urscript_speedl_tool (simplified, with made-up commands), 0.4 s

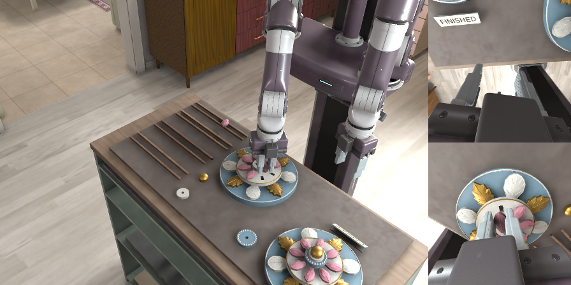R 145 853 867, 0 100 2, -99 0 -12, 21. L 359 800 818, 0 100 0, -45 0 89, 54. Base. Camera 1834, 0 66 75, 100 0 0

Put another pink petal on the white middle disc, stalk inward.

right: speedl(in_tool([0.002, 0.001, 0.007, 0.00, 0.00, -0.01]), a=5)
right: rq_move(210)
left: speedl(in_tool([0.000, 0.000, 0.000, 0.00, 0.00, 0.00]), a=5)
left: rq_move(108)
set_base([0.000, 0.000, 0.000])
